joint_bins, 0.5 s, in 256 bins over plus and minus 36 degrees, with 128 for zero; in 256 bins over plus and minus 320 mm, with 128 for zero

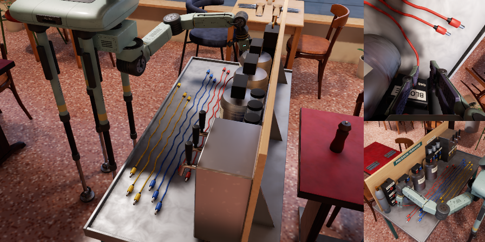R joints -80 102 84 80 -95 -87 -22, 725 388 103, 19 10 -98, -36 93 3, 25. Torso joints 570. Base. Camera 880 -1229 922, -24 75 -62, 95 31 0

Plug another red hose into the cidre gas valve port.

116 138 139 150 136 120 7 54 128 128 128 128
